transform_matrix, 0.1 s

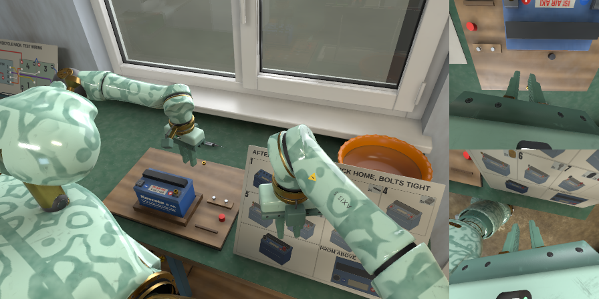R 402 -263 228, 0 -1 -100, 63 -77 1, 21. L 519 126 132, 0 -1 -100, -3 100 -1, 18. Base. Camera 56 -415 772, 57 49 -66, 60 -80 -8
right matrix: 0.773 0.634 0.003 0.402 0.634 -0.773 -0.006 -0.263 -0.002 0.006 -1.000 0.228; gripper: 0.021
left matrix: -1.000 -0.030 -0.005 0.519 -0.030 1.000 -0.006 0.126 0.005 -0.006 -1.000 0.132; gripper: 0.018
base: 0.000 0.000 0.000

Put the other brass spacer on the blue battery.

right matrix: 0.773 0.634 0.002 0.402 0.634 -0.773 -0.006 -0.263 -0.002 0.006 -1.000 0.228
left matrix: -0.998 -0.058 0.003 0.565 -0.058 0.998 -0.004 0.146 -0.003 -0.004 -1.000 0.102
